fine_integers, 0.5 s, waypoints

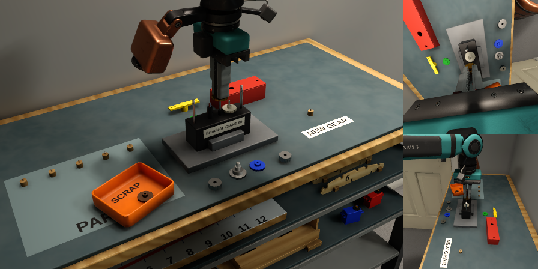R 637 405 127, 0 0 -100, -100 -4 0, 8. Camera 6 755 520, 74 -36 -56, -45 -89 -2
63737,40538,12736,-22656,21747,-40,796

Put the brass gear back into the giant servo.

63512,40619,12218,-22663,21749,-12,0
